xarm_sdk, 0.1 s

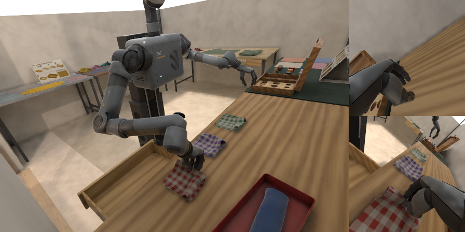R 429 -285 843, 1 -7 -100, 3 100 -7, 0, tips 17 41 121, 24 57 124, 6 57 123, -13 54 121. L 410 472 963, 21 3 -98, -96 -19 -21, 28, tips 17 -25 124, 26 -69 125, 6 -69 125, -15 -69 121. Base. Camera 749 -716 1379, -58 66 -47, 78 61 -11
right.set_servo_cartesian([428.8, -285.3, 842.8, -176.2, 0.6, 178.5])
right.set_gripper_position(1)
right.move_thumb(16.6, 40.6, 121.2)
right.move_index(24.4, 57.3, 123.8)
right.move_middle(5.6, 57.2, 123.5)
right.move_ring(-13.2, 54.1, 120.8)
left.set_servo_cartesian([410.5, 471.9, 962.9, -167.9, -0.7, -79.2])
left.set_gripper_position(247)
left.move_thumb(16.9, -24.6, 123.6)
left.move_index(25.5, -68.8, 124.7)
left.move_middle(5.6, -69.1, 124.7)
left.move_ring(-14.6, -69.3, 121.1)
base.move(0.0, 0.0, 0.0)

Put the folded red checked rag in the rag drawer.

right.set_servo_cartesian([429.1, -289.7, 863.0, -176.2, 0.5, 178.5])
right.set_gripper_position(0)
right.move_thumb(19.7, 56.8, 114.1)
right.move_index(23.5, 46.8, 119.8)
right.move_middle(5.6, 52.2, 121.3)
right.move_ring(-13.3, 54.0, 120.8)
left.set_servo_cartesian([410.7, 472.0, 962.7, -167.9, -0.7, -79.2])
left.set_gripper_position(248)
left.move_thumb(16.8, -24.7, 123.6)
left.move_index(25.3, -68.8, 124.7)
left.move_middle(5.6, -69.0, 124.7)
left.move_ring(-15.0, -69.6, 121.3)
